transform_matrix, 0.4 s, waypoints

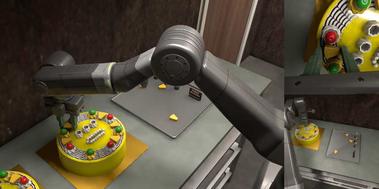R 753 134 95, 0 0 -100, -97 -24 0, 35. Base. Camera 206 617 813, 38 -67 -64, -85 -52 3
matrix: 0.241 -0.971 -0.005 0.753 -0.971 -0.241 0.004 0.134 -0.005 0.003 -1.000 0.095; gripper: 0.035
base: 0.000 0.000 0.000

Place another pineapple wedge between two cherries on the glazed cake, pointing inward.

matrix: 0.258 -0.966 0.003 0.752 -0.966 -0.258 0.001 0.132 0.000 -0.003 -1.000 0.110
